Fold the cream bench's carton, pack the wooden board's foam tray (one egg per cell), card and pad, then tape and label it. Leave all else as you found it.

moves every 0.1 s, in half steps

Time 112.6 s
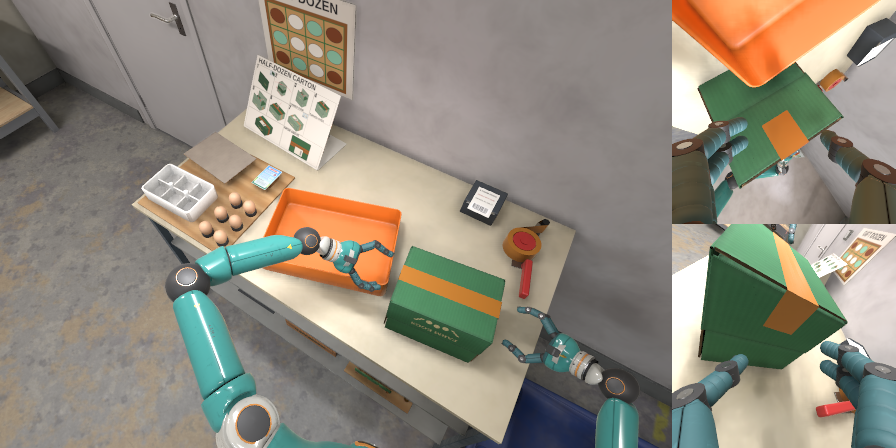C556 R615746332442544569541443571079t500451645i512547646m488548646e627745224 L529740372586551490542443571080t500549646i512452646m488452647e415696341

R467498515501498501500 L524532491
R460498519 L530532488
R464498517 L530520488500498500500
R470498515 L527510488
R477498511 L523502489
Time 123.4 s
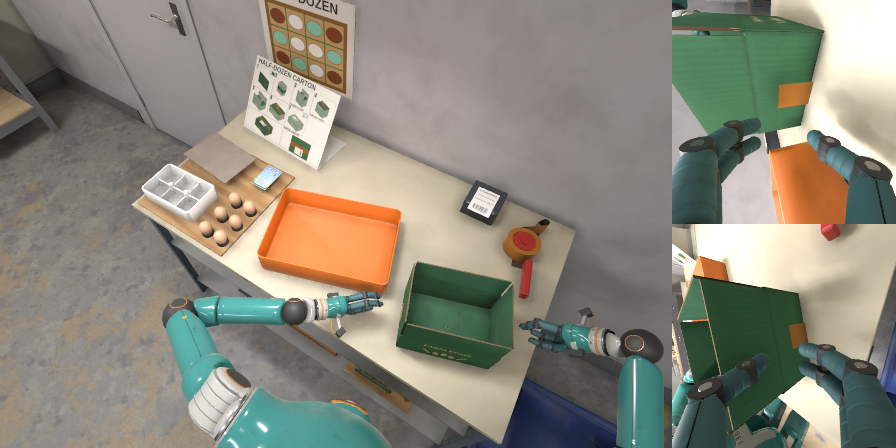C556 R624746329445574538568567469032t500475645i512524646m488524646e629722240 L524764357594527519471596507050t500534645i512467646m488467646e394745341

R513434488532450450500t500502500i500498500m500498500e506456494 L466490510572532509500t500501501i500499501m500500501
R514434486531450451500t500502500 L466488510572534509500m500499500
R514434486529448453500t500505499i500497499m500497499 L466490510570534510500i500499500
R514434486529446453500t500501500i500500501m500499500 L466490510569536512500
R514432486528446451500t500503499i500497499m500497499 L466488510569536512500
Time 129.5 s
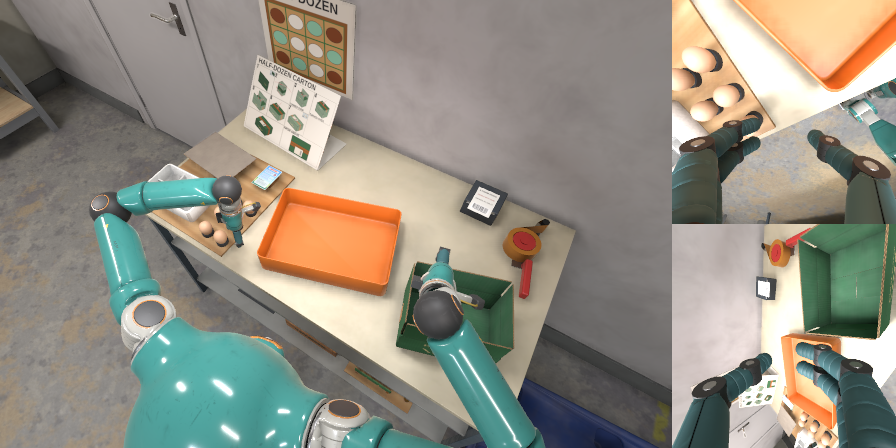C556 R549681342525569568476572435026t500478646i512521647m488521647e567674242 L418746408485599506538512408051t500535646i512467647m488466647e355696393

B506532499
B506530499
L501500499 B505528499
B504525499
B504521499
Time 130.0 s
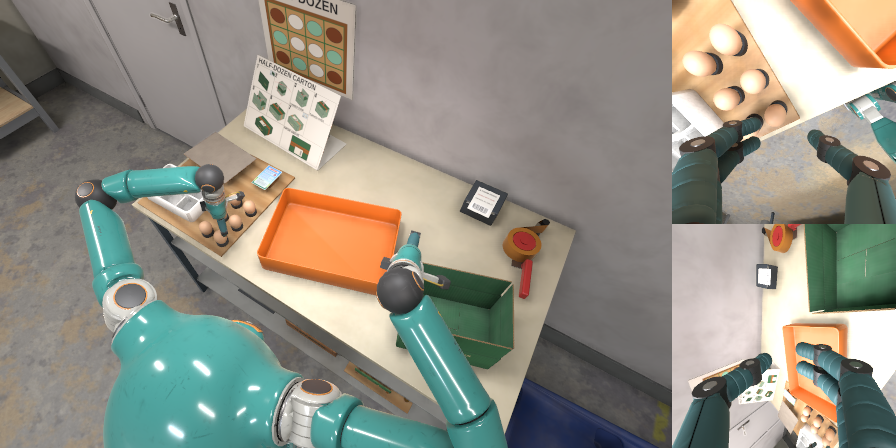C556 R537681351526569567476572435026t500478646i512521647m488521647e553674252 L406747417485599506538512408051t500535646i512467647m488466647e342696403

B503518499
B503515499
B502512500
B501508500
B501504500
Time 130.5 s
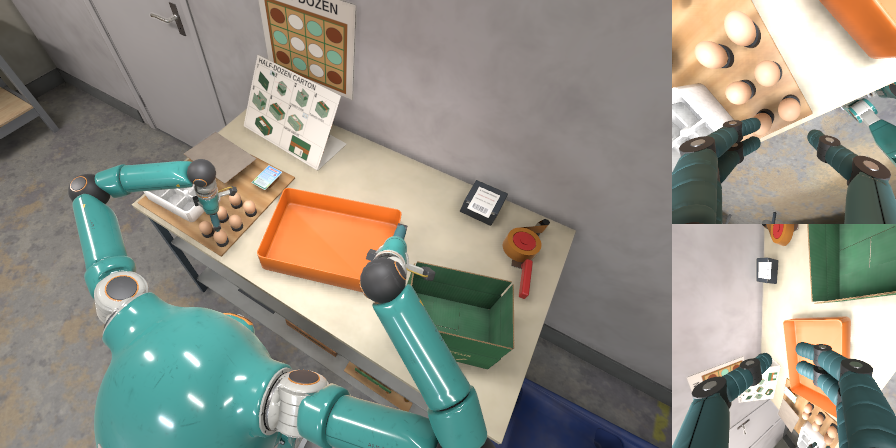C556 R531681355526569567476572435026t500478646i512521647m488521647e547674256 L401747421485599506538512408051t500535646i512467647m488466647e336696408

hold
hold
hold
hold
hold
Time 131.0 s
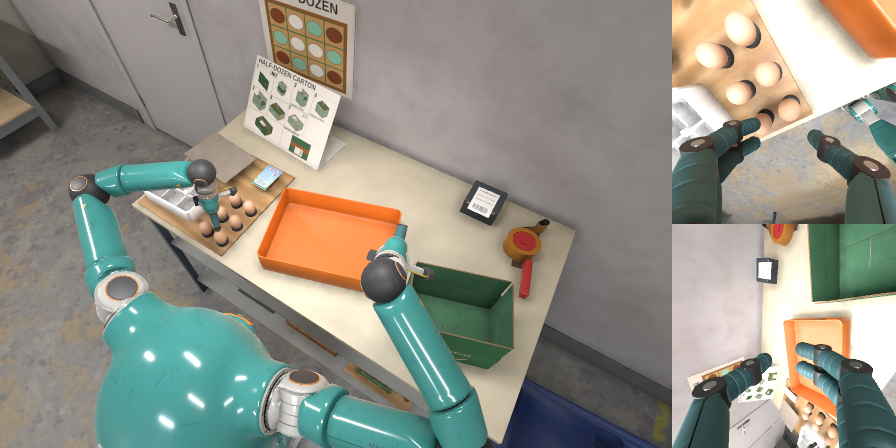C556 R532681355526569567476572435026t500478646i512521647m488521647e547674256 L401747421485599507538512408051t500535646i512467647m488466647e336696408

hold
hold
L467500520506498500500
L434504541508494500500
L430520542
L444538534501500499500
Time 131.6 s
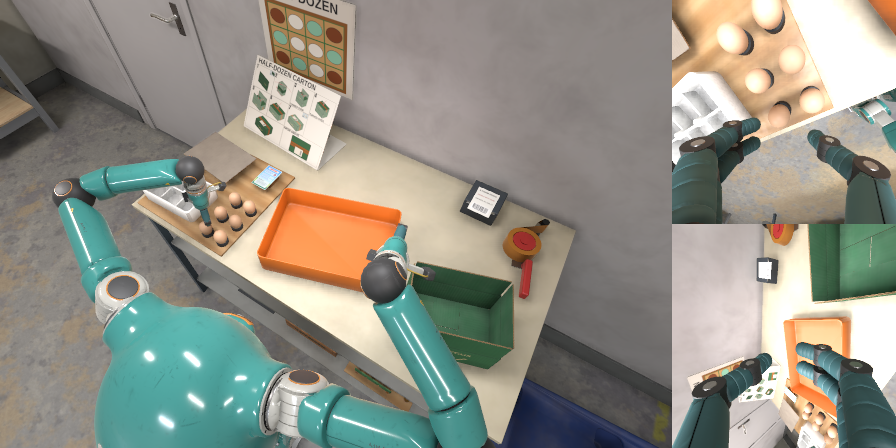C556 R531681355526569567476572435026t500478646i512521647m488521647e547674256 L390748428485598510540515410051t500535646i512467647m488466647e327695403

L466552522497506500500
L484554510493508501500
L497534503494506500500
L500512500
hold
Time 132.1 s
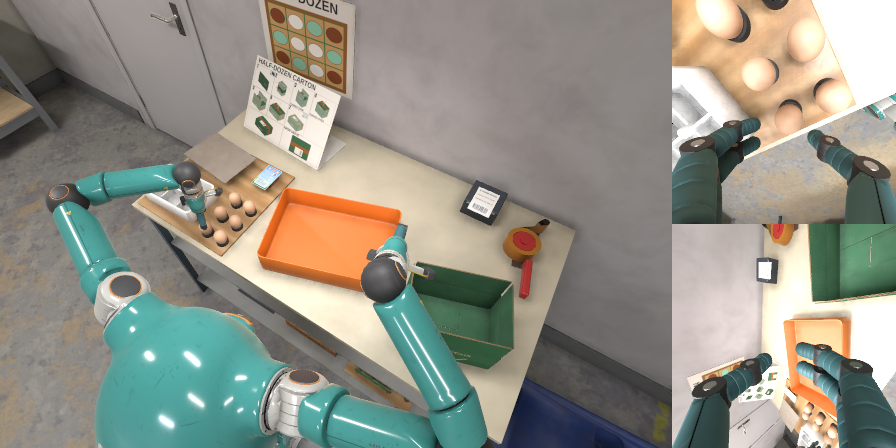C556 R532681355526569567476572435026t500478646i512521647m488521647e547674256 L386759431486599507536511407051t500535646i512467647m488466647e324697401

hold
L500516500
L499534499500502500500
L500544497
L500544497
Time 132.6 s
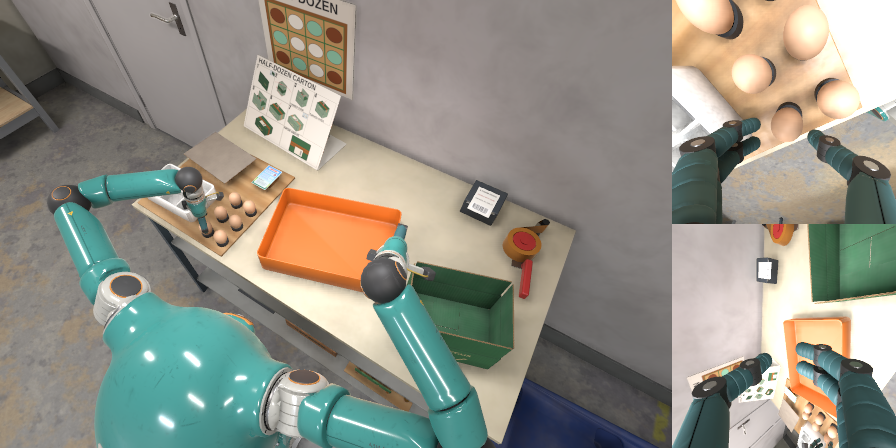C556 R532681355526569567476572435026t500478646i512521647m488521647e547674256 L386765431486599507535512407051t500535646i512467647m488466647e324699401

L499540499
L500530500t500495500i500504500m500504500
L500518500i500505500m500505500
Lt500495500i500505500m500505500
Lt500494500i500505500m500505500
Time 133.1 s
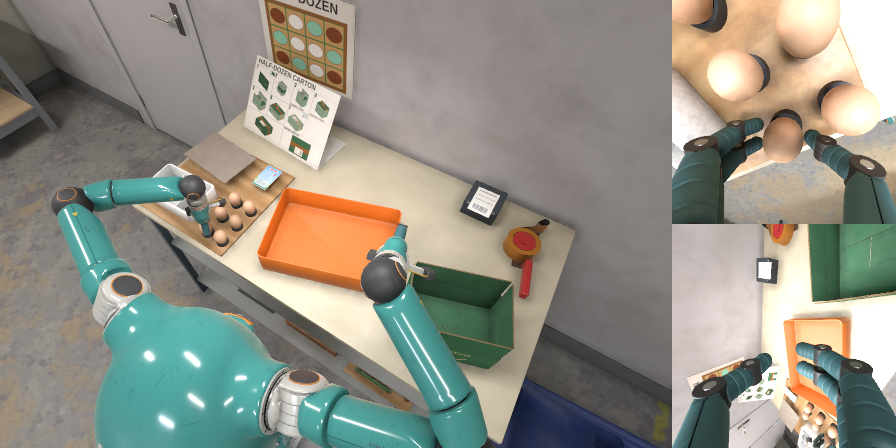C556 R532681355526569567476572435026t500478646i512521647m488521647e547674256 L386772430486599507535512407044t500531646i512470647m488470647e325701402

Lt500494500i500505500m500505500
Lt500499500i500505500m500505500
Li500501500m500500499
L500496500t500495498i500502499m500502499
L500472500t500490497i500504499m500504499
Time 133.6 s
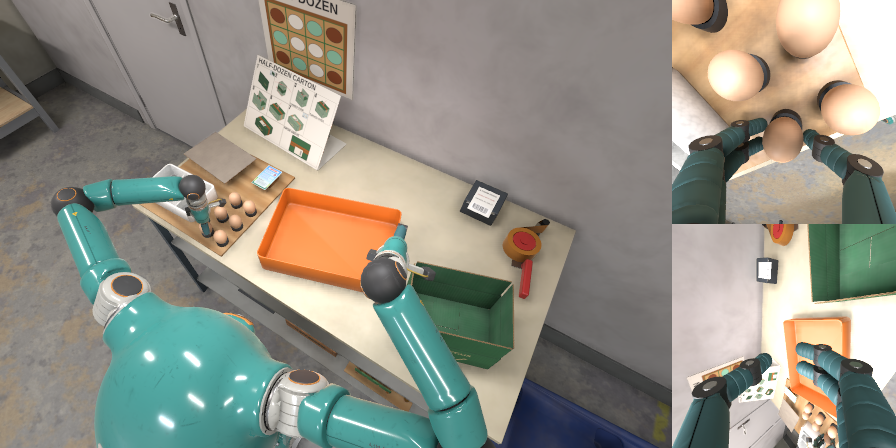C556 R532681355526569567476572435026t500478646i512521647m488521647e547674256 L385771430486599507535512407038t500529646i512474647m488473646e324701402

L500444500t500488497i500506499m500507499
Re500500500 L496424504e497466491
L486418514500496500500t500491498i500507498m500508498
L459442536501484499500i500508498
L436476555502474496500
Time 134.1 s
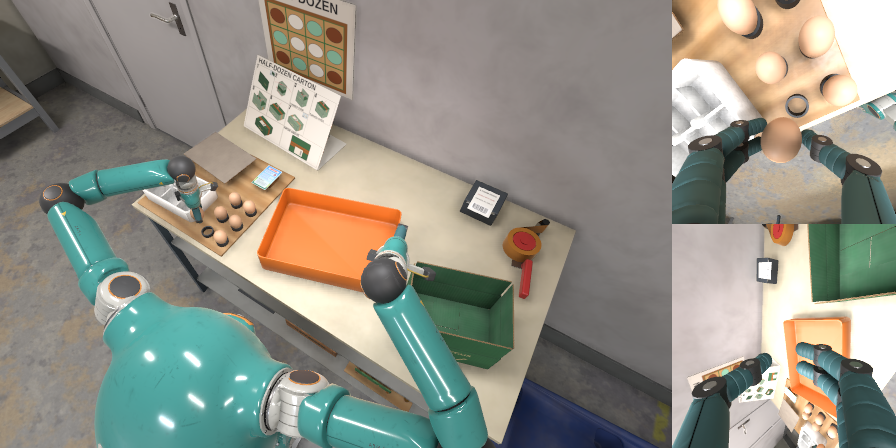C556 R532681355526569567476572435026t500478646i512521647m488521647e547674256 L381754434486599507540512409036t500526645i512474647m488473646e322694398

L421494565502468496500
L416498569502468496500
L416500571503468497500
L416500571504468496500
L415500570504470496500
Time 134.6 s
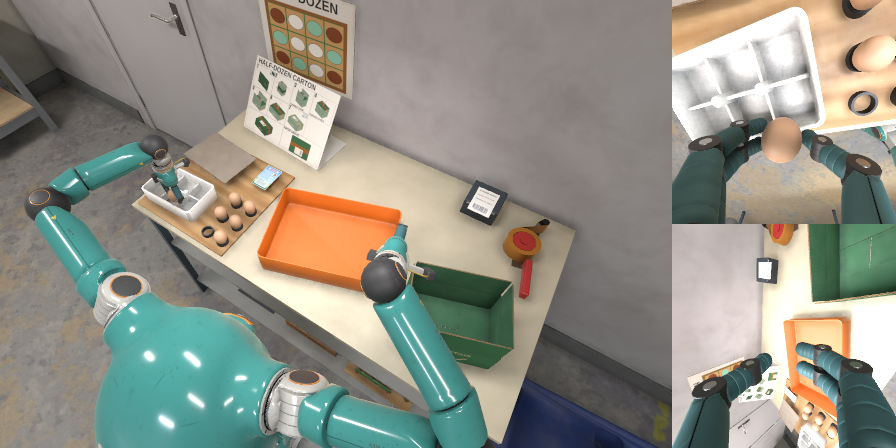C556 R532681355526569567476572435026t500478646i512521647m488521647e547674256 L359753453489599504566511426036t500526646i512474647m488473646e317692393

L416500569504470496500
L421502567502468496500
L425508563502470496500
L444536545503478497500
L465562527503488500500e510516510
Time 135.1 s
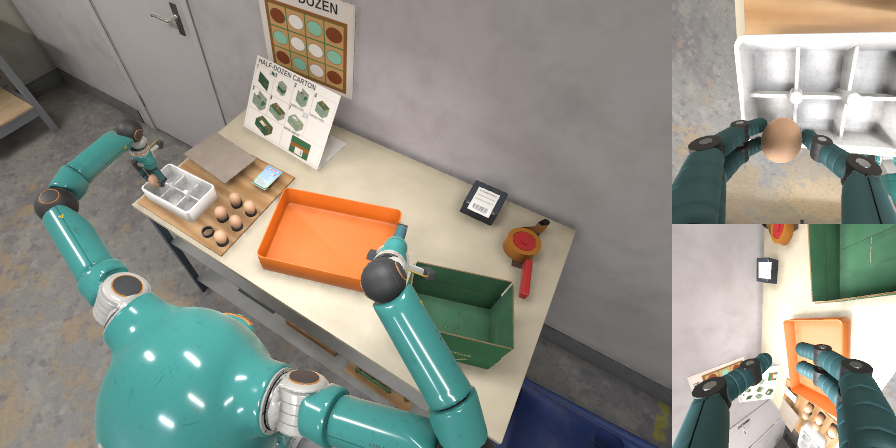C556 R532681355526569567476572435026t500478646i512521647m488521647e547674256 L339756470493600504584508447036t500526646i512474647m488473646e320696397

L486566514
L497554506t500493498i500505499m500506499
L501534499t500498500i500502500m500502500
L500518497t500501501i500499500m500499500
Lt500504501i500499500m500499500
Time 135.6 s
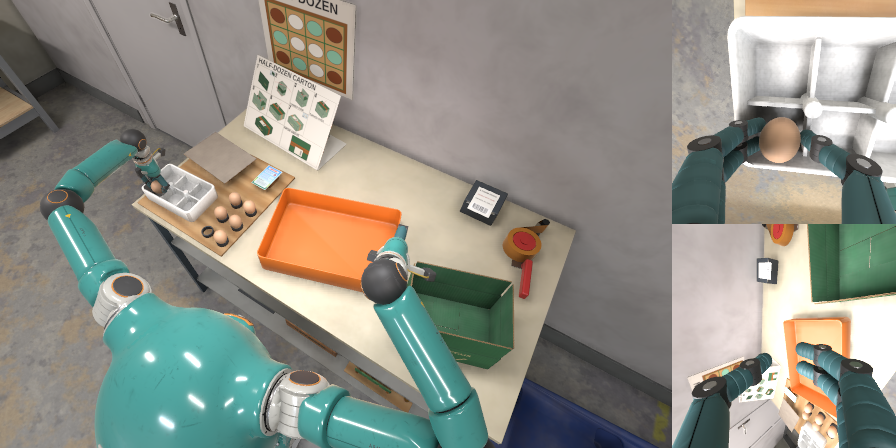C556 R532681355526569567476572435026t500478646i512521647m488521647e547674256 L337766472493600505585508448037t500525645i512472647m488470647e321699398

Lt500506501i500498499m500498499
Lt500507501i500498499m500497499
Lt500508502
L499510499t500509502i500498500m500496500
L499480499501506501500t500511502i500497500
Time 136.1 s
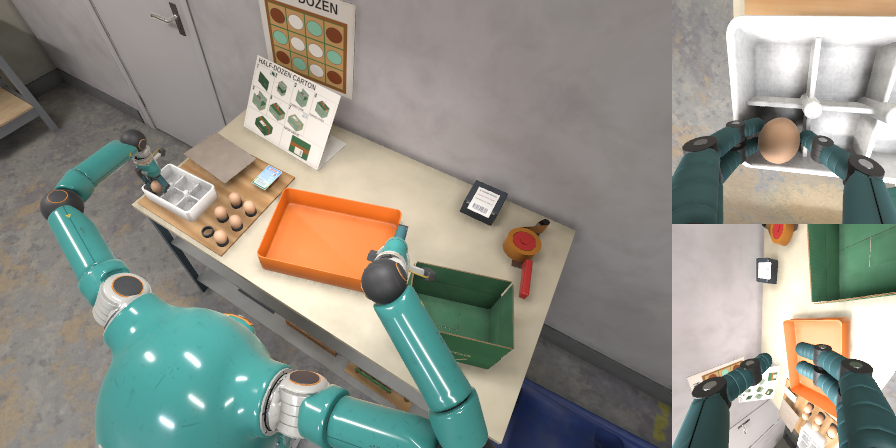C556 R532681355525569567476572435026t500478646i512521647m488521647e547674256 L337766472493600504585508448039t500526644i512470646m488469646e321699398

L506450497503512500500t500514502i500495500m500494501
L530442488504520499500t500506501i500497501m500497501
L557458473503526497500t500501500i500499500m500500501
L582480464503528497500t500497500m500502500
L596498459503528497500
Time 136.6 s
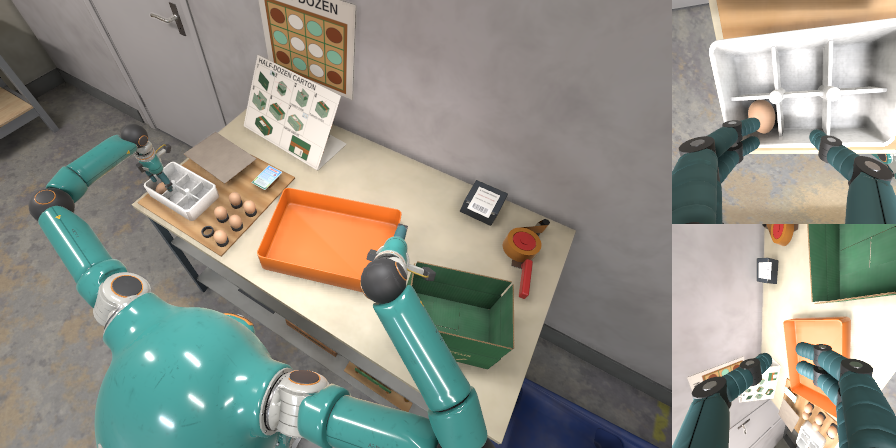C556 R532681355526569567476572435026t500478646i512521647m488521647e547674256 L348756467495600509574509433053t500536646i512466647m488466647e318694395

L602506456503528497500
L602508456504528496500
L602506456504528496500
L602506456503528497500
L602506456503528497500
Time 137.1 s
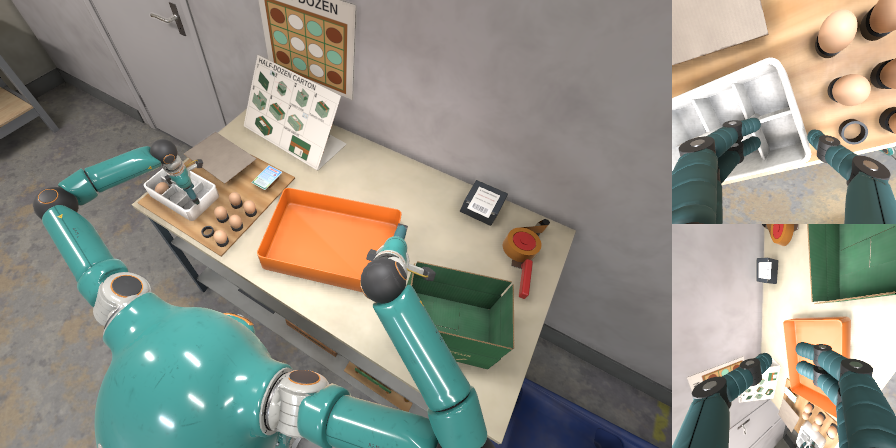C556 R532681355526569567476572435026t500478646i512521647m488521647e547674256 L376758455500599513554511416051t500535646i512467646m488466647e320695397

L599508456502528496500e529510525
L583506462502524496500
L563504473503518497500
L534504484501510499500
hold
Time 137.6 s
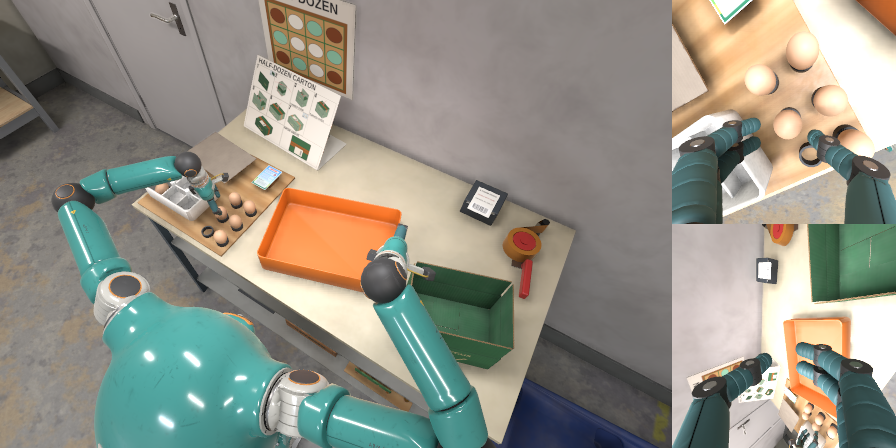C556 R532681355526569567476572435026t500478646i512521647m488521647e547674256 L396759446505599515537512408051t500535646i512467646m488466647e326698403

L500500500
hold
L500504500
L503514500
L503528500
